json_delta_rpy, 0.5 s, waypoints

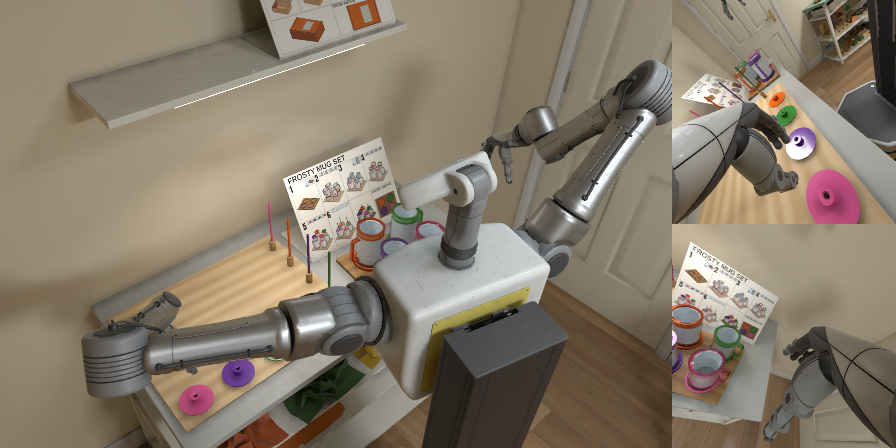R 489 -463 387, 0 0 -100, 100 0 0, 104, tips 9 -10 133, 25 112 135, 7 113 135, -11 113 131. L 375 464 122, 4 -3 -100, -23 97 -4, 45, tips 14 -20 134, 25 -81 135, 7 -81 135, -11 -43 72. Base. Camera -547 536 1320, 69 -33 -64, -42 -91 1

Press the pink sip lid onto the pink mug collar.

{"right": {"rotation": {"roll": 0.0, "pitch": -0.1, "yaw": 0.0}}, "left": {"position": {"x": -20.1, "y": 46.9, "z": -16.0}, "rotation": {"roll": 0.1, "pitch": 0.2, "yaw": 1.5}, "thumb": {"thumb_x": -0.5, "thumb_y": 0.0, "thumb_z": 0.2}, "index": {"index_x": 0.0, "index_y": 0.1, "index_z": 0.6}, "middle": {"middle_x": 0.0, "middle_y": -0.2, "middle_z": -0.2}, "ring": {"ring_x": 0.0, "ring_y": -0.3, "ring_z": -0.2}}, "base": {"forward": -0.1, "left": -0.9, "turn_left": 0.0}}
